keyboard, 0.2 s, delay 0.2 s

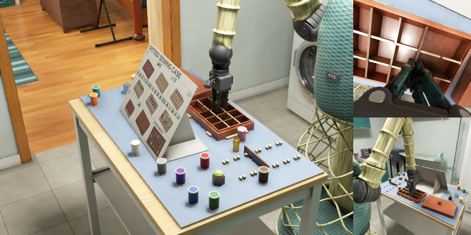R 145 981 1720, 0 100 0, -46 0 89, 3. Base. Camera 1032, -1 51 86, 100 3 0

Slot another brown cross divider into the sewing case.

> z17
